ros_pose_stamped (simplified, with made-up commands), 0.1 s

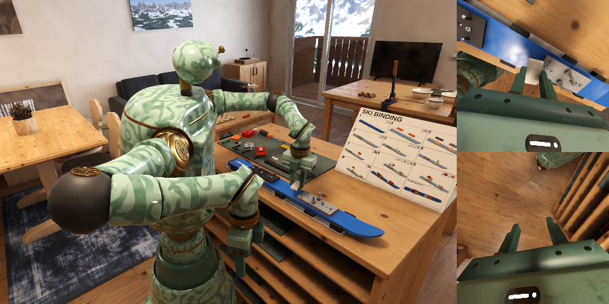R 282 -372 129, 0 0 -100, 17 98 0, 54. L 452 45 87, 0 0 -100, 86 -51 -1, 27. Base. Camera 321 -848 653, -12 89 -44, 99 11 -4
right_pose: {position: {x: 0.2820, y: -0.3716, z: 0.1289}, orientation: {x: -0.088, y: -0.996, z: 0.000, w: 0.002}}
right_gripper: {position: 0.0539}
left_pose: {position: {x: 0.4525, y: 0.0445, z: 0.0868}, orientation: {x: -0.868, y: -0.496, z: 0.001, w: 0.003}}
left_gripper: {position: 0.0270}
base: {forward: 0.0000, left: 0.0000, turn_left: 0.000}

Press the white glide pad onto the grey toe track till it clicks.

right_pose: {position: {x: 0.2820, y: -0.3716, z: 0.1288}, orientation: {x: -0.088, y: -0.996, z: -0.001, w: 0.002}}
left_pose: {position: {x: 0.4569, y: 0.0109, z: 0.0823}, orientation: {x: -0.915, y: -0.402, z: 0.002, w: -0.001}}
left_gripper: {position: 0.0003}
base: {forward: -0.0001, left: 0.0000, turn_left: 0.000}
